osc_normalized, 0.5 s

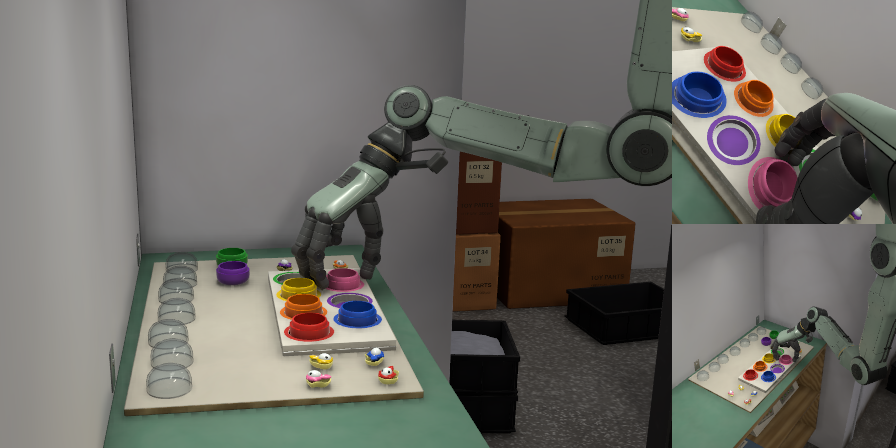R 453 -217 45, 0 0 -100, 100 8 0, 59, tips 20 17 148, 31 95 150, 8 95 150, -14 49 79. Base. Camera 906 919 464, -35 -90 -27, -93 36 1

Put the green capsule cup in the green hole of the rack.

[0.074, -0.115, 0.137, 0.000, 0.000, 0.000, -0.03, 0.000, 0.000, 0.000, 0.000, 0.000, 0.000, 0.000, 0.000, 0.000, 0.000, 0.000, 0.000, 0.000, 0.000, 0.000]
